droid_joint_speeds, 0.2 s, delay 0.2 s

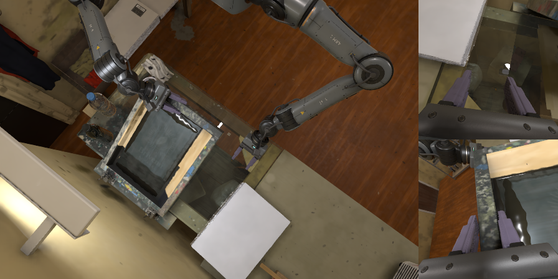R joints 71 16 -77 84 -59 20 -100, 441 142 994, -30 74 -60, 89 0 -45, 36. L joints -12 91 -34 116 2 -26 -90, 449 459 857, 72 0 -70, 0 -100 0, 60. Torso joints 418. Base. Camera 603 404 1967, -13 -10 -99, -61 80 0

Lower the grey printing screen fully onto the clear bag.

[-0.30, 0.11, -0.28, 0.26, 0.41, -0.60, -0.41, 1.00, 0.00, -0.01, 0.00, 0.00, 0.00, 0.00, 0.00, 0.36, 0.000, 0.000, 0.000, 0.00]
